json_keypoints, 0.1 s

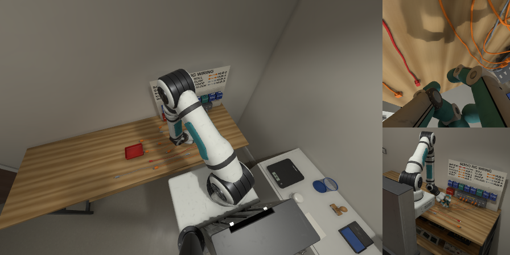R 483 -23 88, 34 -57 -75, 38 -65 66, 38, tips 0 28 100, 15 -5 147, 16 22 108, -15 20 107, -16 -5 147. Camera 10 165 949, 53 -19 -83, -33 -95 0
{"arm": {"points": [442.8, 45.3, 178.4, 472.2, -4.5, 69.4, 494.1, -41.9, 107.6], "thumb": [0.0, 28.1, 99.8], "index": [15.4, -5.3, 146.9], "middle": [16.1, 21.6, 107.9], "ring": [-15.3, 20.5, 107.2], "little": [-15.6, -5.3, 147.2]}}

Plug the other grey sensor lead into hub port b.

{"arm": {"points": [420.5, 91.3, 175.7, 437.5, 36.8, 66.2, 450.6, -4.9, 104.4], "thumb": [0.0, 28.2, 99.7], "index": [15.6, -5.4, 147.0], "middle": [16.1, 21.7, 107.9], "ring": [-15.4, 20.6, 107.4], "little": [-15.8, -5.3, 147.2]}}
